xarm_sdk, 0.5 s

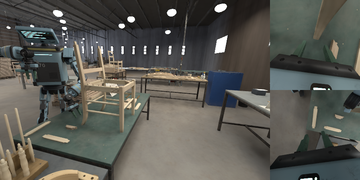R 465 13 1072, 1 0 -100, 8 100 0, 43. L 475 359 673, 25 43 -87, 86 -51 0, 59. Base. Camera 1758 584 1253, -93 28 -24, 28 96 2
right.set_servo_cartesian([465.4, 12.6, 1072.4, 179.7, 0.7, 175.2])
right.set_gripper_position(334)
left.set_servo_cartesian([474.9, 358.6, 673.4, -179.7, -29.7, 59.5])
left.set_gripper_position(458)
base.move(0.0, 0.0, 0.0)

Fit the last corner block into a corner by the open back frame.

right.set_servo_cartesian([465.5, 12.5, 1072.3, 179.7, 0.7, 175.2])
right.set_gripper_position(331)
left.set_servo_cartesian([474.9, 359.0, 673.7, -179.7, -29.6, 59.4])
base.move(34.9, -37.4, -0.9)
